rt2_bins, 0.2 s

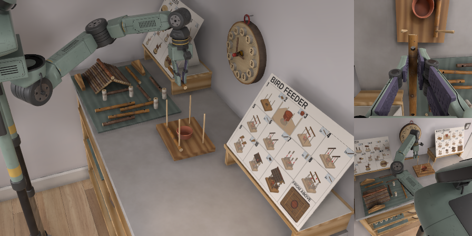R 783 -92 210, 0 -10 -100, -100 2 0, 14. Base. Camera 233 -1357 982, 32 76 -57, 92 -38 1

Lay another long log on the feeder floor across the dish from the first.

0 132 91 129 128 129 126 237 128 128 128
